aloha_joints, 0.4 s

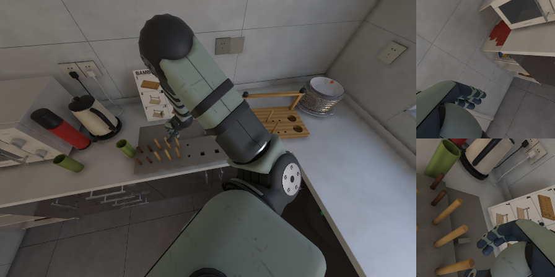R joints 133 -6 -13 121 -15 24 -3, 491 -235 940, -1 -1 -100, 100 1 -1, 30, tips 12 18 105, 20 61 105, 5 61 106, -8 34 55. L joints 157 -8 -58 121 -31 -10 6, 411 456 1154, 0 0 -100, -82 -58 -1, 81, tips 13 10 103, 18 -89 104, 3 -89 105, -11 -90 102. Torso joints 781. Base. Head -48 56. Camera 101 -52 1502, 37 -41 -83, -74 -67 0
[2.743, -0.142, -1.010, 2.106, -0.539, -0.178, 0.104, 1.00, 0.013, 0.010, 0.103, 0.018, -0.089, 0.104, 0.003, -0.089, 0.105, -0.011, -0.090, 0.102, 2.318, -0.097, -0.234, 2.119, -0.262, 0.426, -0.055, 0.37, 0.012, 0.018, 0.105, 0.020, 0.061, 0.105, 0.005, 0.061, 0.106, -0.008, 0.034, 0.055, 0.781, 0.000, 0.000, 0.000, -0.837, 0.986]

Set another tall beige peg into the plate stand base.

[2.743, -0.142, -1.009, 2.105, -0.539, -0.178, 0.104, 1.00, 0.013, 0.010, 0.103, 0.018, -0.089, 0.104, 0.003, -0.089, 0.105, -0.011, -0.090, 0.102, 2.269, -0.078, -0.233, 2.109, -0.271, 0.464, -0.068, 0.17, 0.012, 0.028, 0.105, 0.020, 0.053, 0.106, 0.005, 0.051, 0.106, -0.008, 0.034, 0.055, 0.781, 0.000, 0.000, 0.000, -0.835, 0.986]
